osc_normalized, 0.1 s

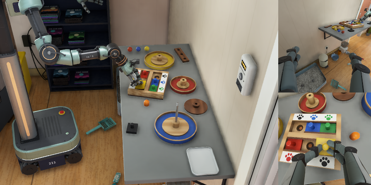R 556 -520 74, 54 -17 -82, -39 -92 -7, 8, tips 0 -13 145, 12 14 147, -12 12 146. L 516 335 138, 61 -72 -34, -78 -62 -8, 126, tips 0 75 145, 12 -74 147, -12 -74 147. Base. Camera 54 -1945 1213, 26 73 -63, 94 -33 0

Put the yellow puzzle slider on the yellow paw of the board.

[-0.008, -0.005, -0.008, -0.002, -0.008, -0.013, 1.00, 0.000, 0.000, 0.000, 0.000, 0.000, 0.000, 0.000, 0.000, 0.000, 0.000, 0.000, 0.000, 0.000, 0.000, 0.000, -1.00, 0.000, 0.000, 0.000, 0.000, 0.000, 0.000, 0.000, 0.000, 0.000, 0.000, 0.000, 0.000]
